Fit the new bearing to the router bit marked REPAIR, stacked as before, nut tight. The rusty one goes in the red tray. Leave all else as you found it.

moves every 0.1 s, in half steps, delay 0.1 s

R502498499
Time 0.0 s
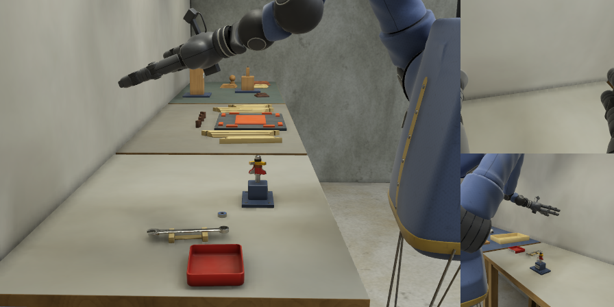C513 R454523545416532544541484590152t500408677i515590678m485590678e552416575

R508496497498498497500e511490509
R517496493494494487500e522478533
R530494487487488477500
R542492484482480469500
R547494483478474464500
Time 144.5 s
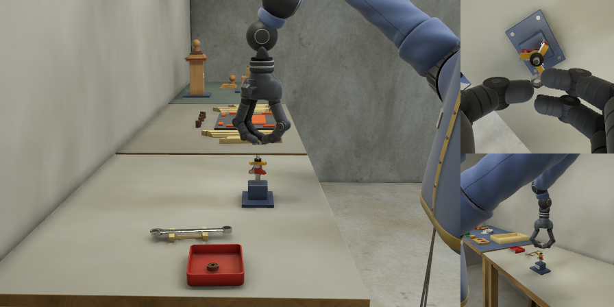C513 R515571585500600500419500559003t500485659i515513661m485508659e564445675

R489524476524500496500
R491526475519500497500i500494497m500499500
R498518489
R504508502
R505500504
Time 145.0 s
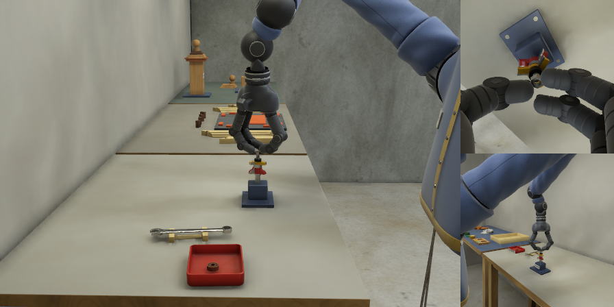C513 R514577582503599512419495559002t500485659i515513661m485507659e555443661

R502498499501500502500
hold
hold
R501502494
R501508494
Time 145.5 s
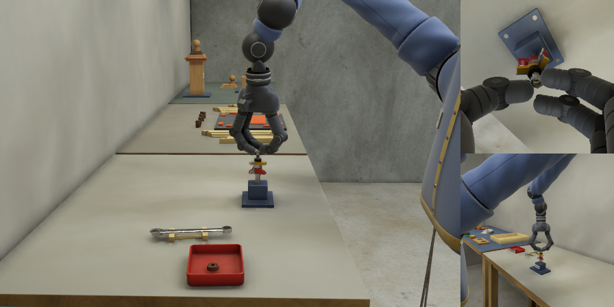C513 R514577582502599512419494559002t500485659i515513661m485507659e554443660

hold
hold
hold
R502500499487508502500
R503500501474518505500
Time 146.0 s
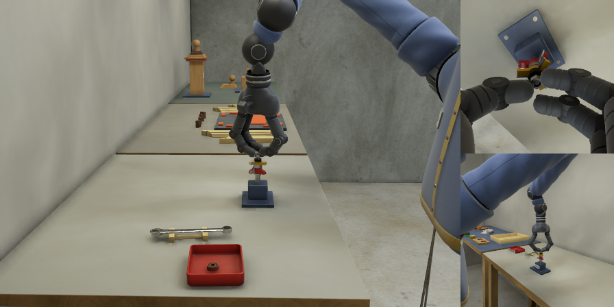C513 R514578582502599512419494559002t500485659i515512661m485507659e553443660

R505500504480538506500t500504498e523534574
R506500501492558503500
R505500497500576500500
R505500497500588500500e496514508
R505500497500596500500
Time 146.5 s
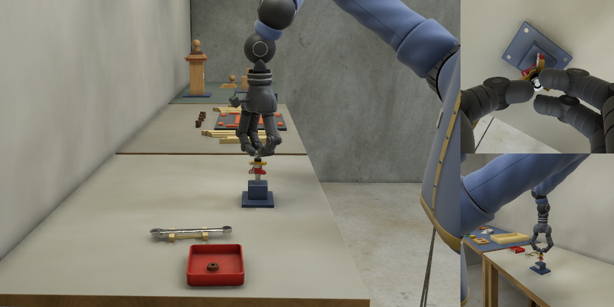C513 R514579581500600500458500591001t500485658i515510660m485507659e556450673

R507500496500596500500
R506500494500596500500e492516506
R506498494502596499500e492512503
R506498494502596499500e491514504
R503500493501594502500e490516507
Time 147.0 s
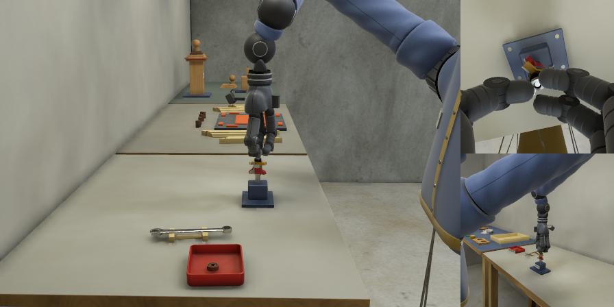C513 R514579580500600500544500590001t500485658i515511660m485507659e555453674

R503500493501594502500
R503498493500596500500e490518507
R500498493500600500500
R500500493500600500500e492516506
R500498493500600500500
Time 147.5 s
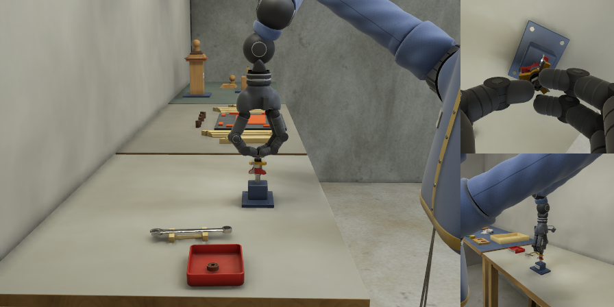C513 R513579580500600500598500522001t500485658i515511660m485507659e552456675

R498498494501600502500
R498500494501600502500e492518506
R497498495500598500500
R497498495500600500500e493516507
R497500495500600500500
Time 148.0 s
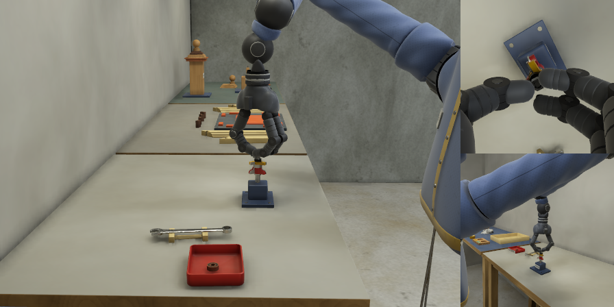C513 R512579580500600500576500435001t500485658i515511660m485507659e551460676

R496498498501598502500e494516509
R496498498501600502500
R496498498500602500500e497516509
R497498499500598500500
R497498499500598500500e498516511
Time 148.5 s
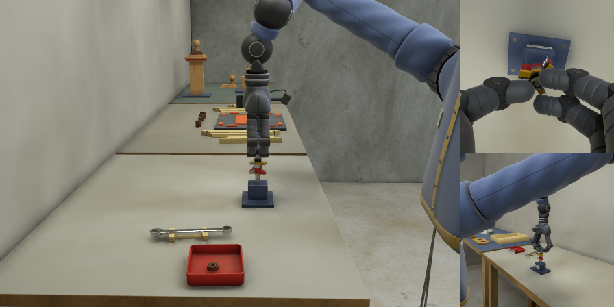C513 R512579581500600500494500400001t500485659i515510660m485507659e549463678

R498498501500600500500
R498498501501600502500e499516513
R499498503501598502500
R501498502501588502500e499512510
R498500501500552500500
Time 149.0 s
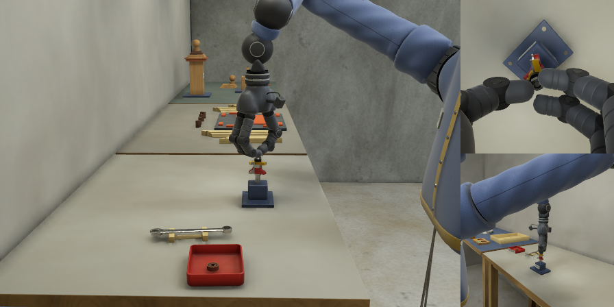C513 R512579581500600500418500443001t500485659i515510660m485507659e549467680

R498500501500518500500
hold
hold
R502498499
hold
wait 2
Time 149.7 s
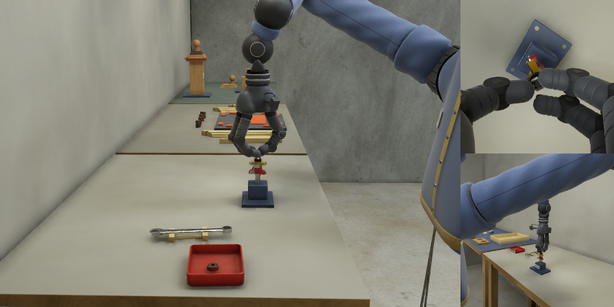C513 R513579581500600500410500456001t500485658i515510660m485507659e549468680

R503498498
hold
R501498497
hold
Rm500499500
R499498498500496500500t500502499i500498499m500501501e504496502
R497498499500490500500t500499500i500502500m500506501e509486499
R496498501500474500500t500496500i500506500m500510501e514470488
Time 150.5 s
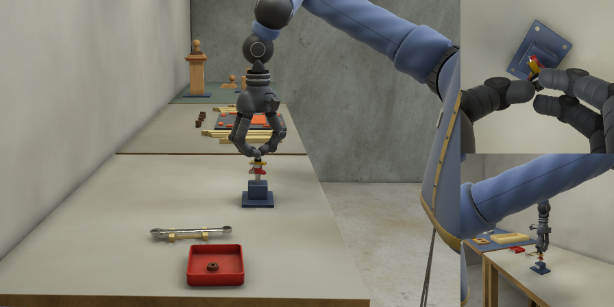C513 R513579581500600500411500454000t500486658i515510660m485507659e549466680

R496498498500456500500t500495500i500508500m500510501
R499498496500436500500t500495500i500507500e506486494
R501498494500418500500t500498500i500504500
R503496493500408500500i500501500m500501500e504488495
R504498492500404500500
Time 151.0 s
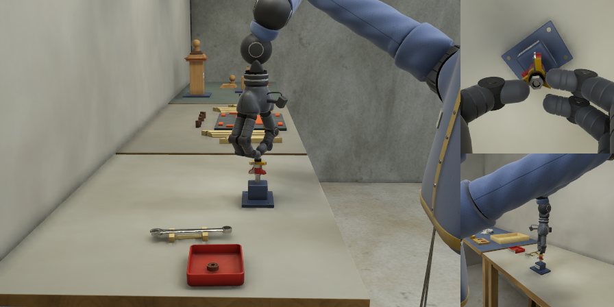C513 R512579581500600500442500418015t500480658i515518660m485518660e551461677

R506498494500404500500e505490497
R505498497500406500500e508490497
R505496497500406500500
R505496497500406500500e506490498
R504498499500406500500
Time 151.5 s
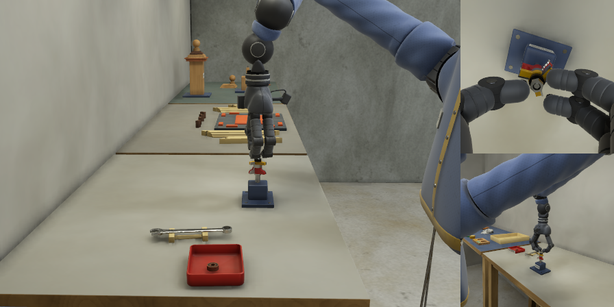C513 R513579580500600500528500404015t500480658i515518660m485518660e552458676

R504498499500404500500e507490500
R503498501500408500500
R503496501500410500500
R501496502500410500500e500508507
R498496501500410500500
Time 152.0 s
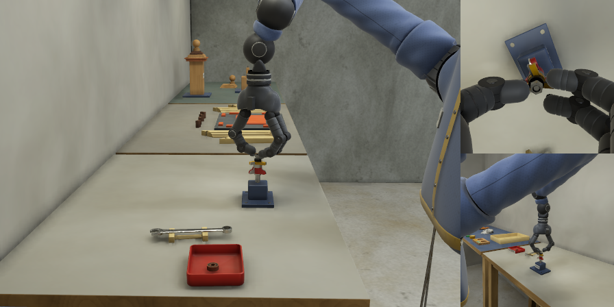C513 R513579581500600500592500460015t500481658i515518660m485518660e554455675

R498498501500406500500
R499498498500404500500e505492497
R498498497500406500500
R496496498500406500500e506490494
R496498498500404500500
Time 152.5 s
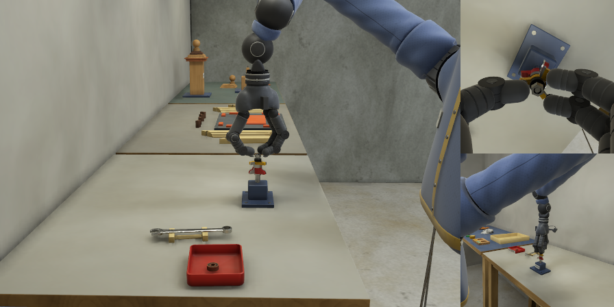C513 R512579581500600500589500545015t500481658i515518660m485518660e554453674

R497498495500404500500e504490492
R498498494500406500500
R500496493500404500500e503488491
R502496492500404500500
R503498491500402500500e502486489
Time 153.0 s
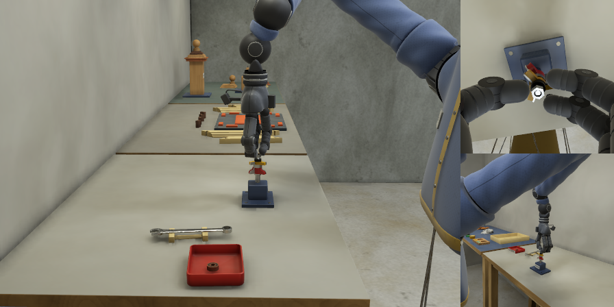C513 R511579581500600500520500598015t500481658i515518660m485518660e556450671

R504498492500400500500e505486489
R504496492500402500500e506488491
R506498494500402500500e506490494
R506498494500400500500e506488494
R507498496500408500500e506488494
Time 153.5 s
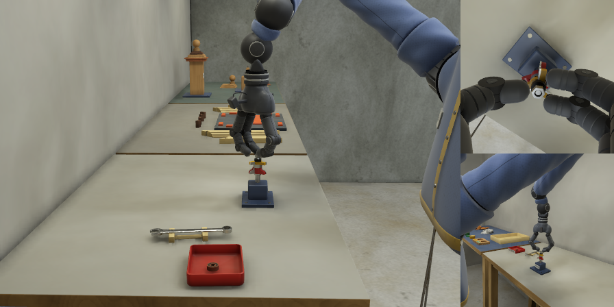C513 R512579579500600500434500575015t500481658i515518660m485518660e557445668

R505498497500444500500
R502496496500480500500
hold
hold
R501498497500504500500t500504500i500496500m500496500
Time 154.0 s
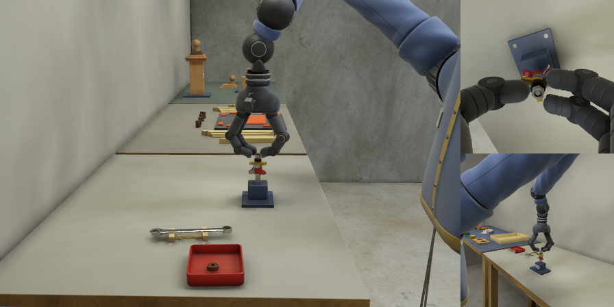C513 R513579579500600500408500539015t500481658i515518660m485518660e558443666

R501498497500506500500t500505500i500495500m500495500
R501498497500508500500t500505500i500495500m500495500
R501498497500508500500t500504500i500495500m500495500
R501498497500508500500t500503500i500495500m500500499
R501498497500514500500t500498500i500495500m500500499
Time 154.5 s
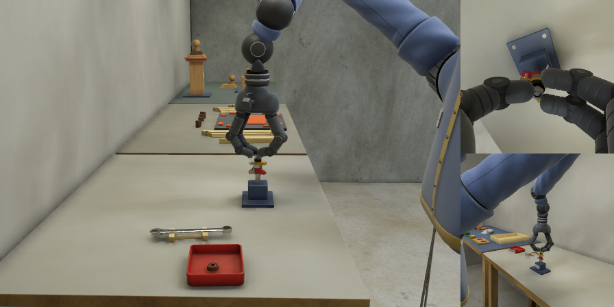C513 R512579579500600500410500544005t500486658i515513660m485514661e557444666

R499498498500534500500t500499500i500498500m500499499
R498498501500556500500t500501499i500500499m500497499e497510507
R498498501501578502500t500504498i500499498m500495498
R498498501501590502500t500505497m500494498
R499498503500598500500e494520516
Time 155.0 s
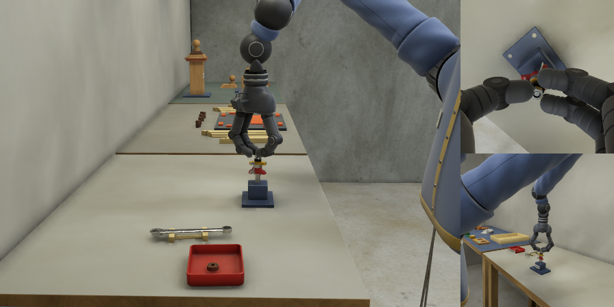C513 R511579579500600500435500576004t500485659i515509659m485515661e557445668

R499498503500600500500i500499500m500493497
R502498503501598502500
R502498503501596502500e496518515
R504498502500596500500
R504498502500596500500e496518515
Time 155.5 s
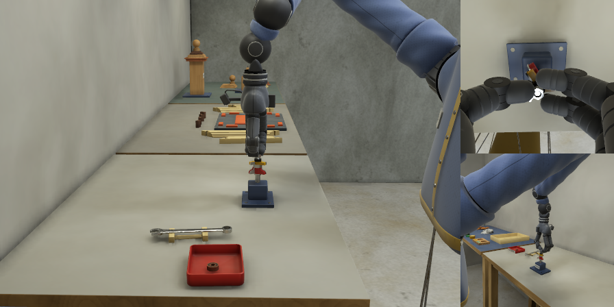C513 R511579581500600500521500598003t500486658i515508658m485515661e556450672

R504500502500594500500t500504498
R504500502500594500500i500499500m500492496e496516512
R506498501500596500500
R507498500501596502500
R507500500501594502500e497516509
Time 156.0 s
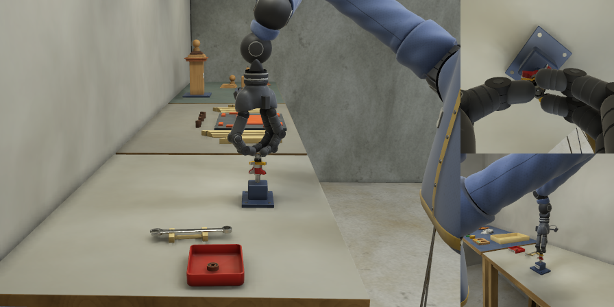C513 R512579582500600500590500544002t500487658i515507658m485515661e555454675

R508500497502594499500
R508498497500594500500e496514508
R507498496500596500500e497514509
R507498496500596500500e496514508
R507498496500596500500e494516506
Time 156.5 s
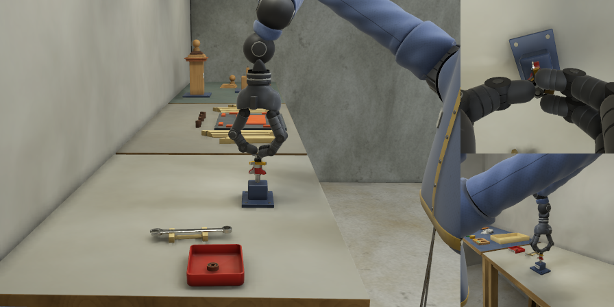C513 R513579582500600500591500458002t500486658i515507658m485514661e554457677

R507498493501596502500e493516507
R504498492500594500500e492516506
R504498492500594500500e493514504
R504498492500596500500e492514503
R503498491500596500500e492516503
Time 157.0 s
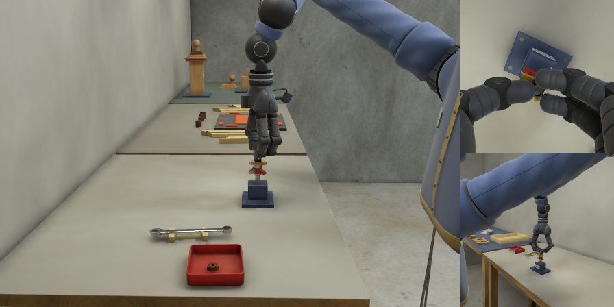C513 R515579581500600500524500403002t500486658i515507658m485514661e552460678

R502498492500594500500e491518504
R502498492500594500500
R501498490500594500500e491514501
R499498491500596500500e493510500
R499498491501596502500e492512503
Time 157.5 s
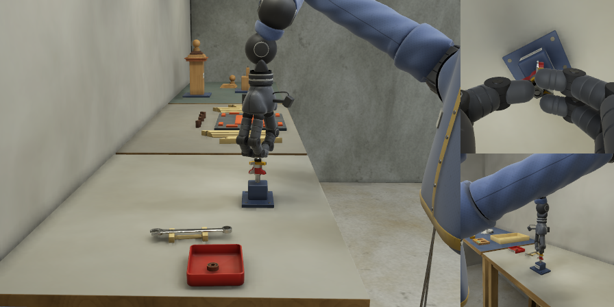C513 R514579580500600500439500421002t500486658i515507658m485514661e550463678

R498500494501578502500e492514503
R501498494500538500500
R502498496500510500500
hold
hold
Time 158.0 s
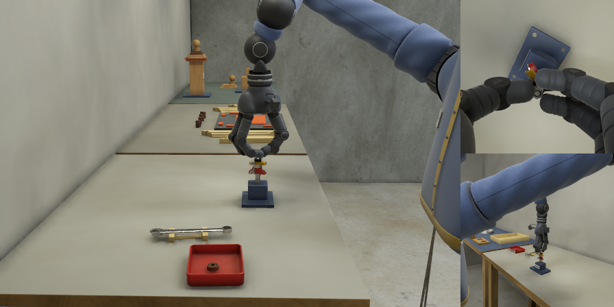C513 R514579579500600500407500463002t500486658i515507658m485514661e548464677

R502498496500494500500t500502499m500495498e506494501
R502498496500484500500t500501500m500499500e511480495
R503498498500468500500t500499500i500502500m500502500e516468492
R504498499500450500500t500497500i500503500m500503500
R506498501500428500500t500495500i500505500m500505500e511488502
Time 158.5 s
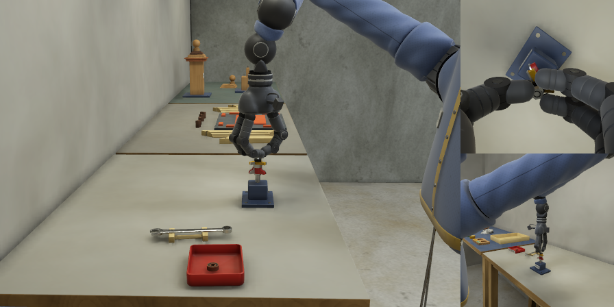C513 R514579579500600500415500448003t500485659i515508658m485514661e550460676

R505498504500414500500i500508501
R505498504500408500500i500507501m500502499e511492505
R503498505500408500500i500506501m500500499
R502498503500406500500i500503501e508492502
R502498503500406500500
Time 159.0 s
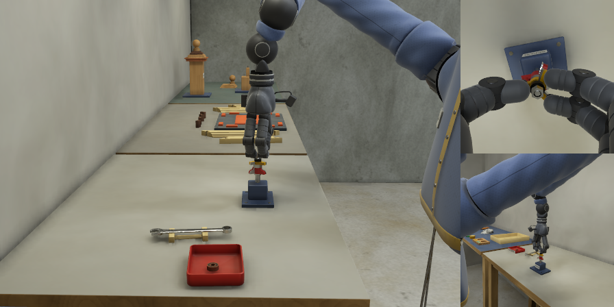C513 R515579581500600500488500401014t500481659i515517660m485518660e554456676

R502498503502406499500e507490500
R499498503502408499500e500506507
R497496502500410500500
R498498504500410500500
R497498502500410500500e506492498
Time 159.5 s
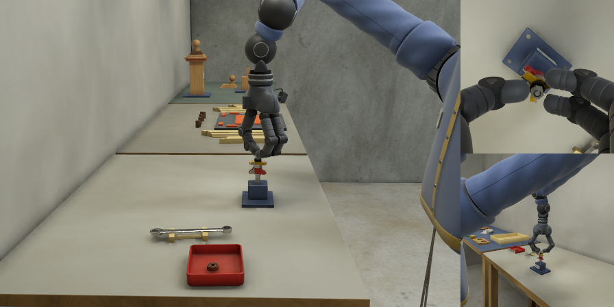C513 R514579582500600500568500427014t500481659i515517660m485518660e554456677

R497496499500408500500
R496496498500406500500
R494498499500404500500e504492495
R494500499500406500500
R497496495500408500500e503490493
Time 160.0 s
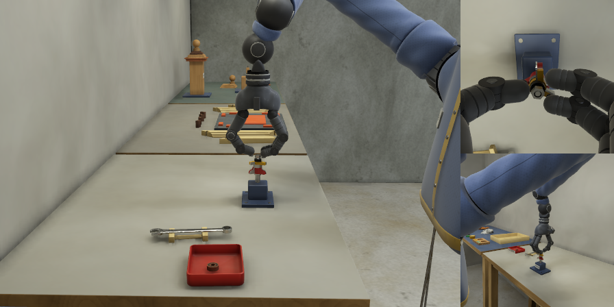C513 R513579582500600500600500497014t500481659i515517660m485518660e555453675

R497496495500406500500
R497496495500406500500e503488491
R497498495500404500500
R497498492500404500500e502488489
R500498493500402500500e502488489
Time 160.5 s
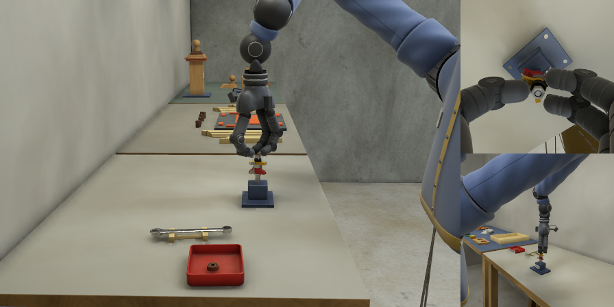C513 R511579582500600500565500576014t500481659i515517660m485518660e556449672

R501498490500402500500
R502498492500402500500e503488491
R502498492500402500500
R504496492500404500500e506488491
R504498492500402500500e508486490
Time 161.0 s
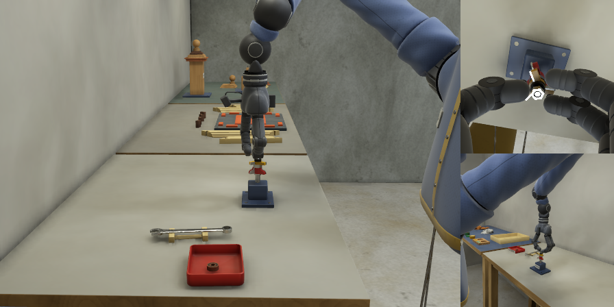C513 R511579580500600500479500598014t500481659i515517660m485518660e557445668

R504498492500402500500e508486490
R507496493499404498500e506488491
R507496496500428500500
R502498496500466500500
R501498497
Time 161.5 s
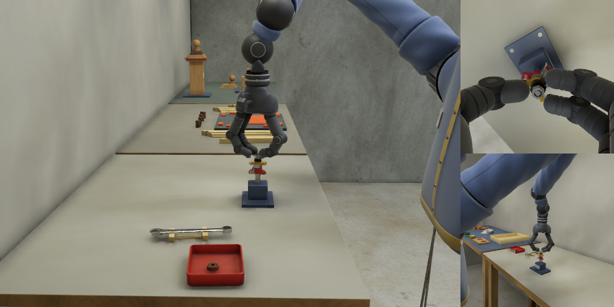C513 R512579579500600500416500554014t500481659i515517660m485518660e559441664

hold
Rt500501500i500499500m500499500
R503498498500502500500t500506500i500495500m500495500
R502498496500504500500
R501498497500506500500i500495500m500495500
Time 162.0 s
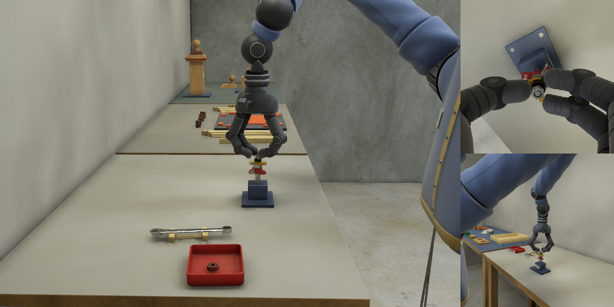C513 R512579579500600500416500554009t500484659i515515660m485516660e559441664

R499498498500508500500t500504500i500495500m500499500
R501500497500510500500t500499500i500495500
R501500497501510502500i500495500
R501498497501524502500t500501498i500500499m500497498
R499498498500548500500t500503498i500501499m500496499
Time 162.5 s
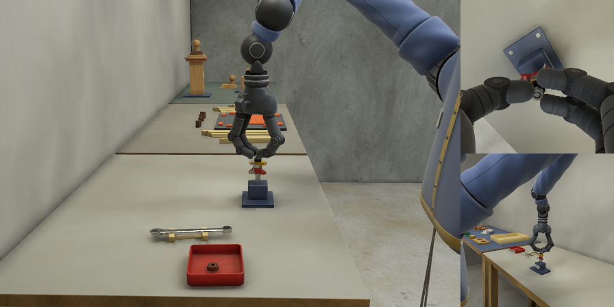C513 R512579579500600500421500562003t500485659i515508660m485514660e558441664

R498498501500570500500i500501499e494514513
R499498503500586500500t500504498i500499499m500495498
R499500503501594502500e494518516
R499500503501594502500t500504498i500498499m500494497
R502500503501596502500e494518516
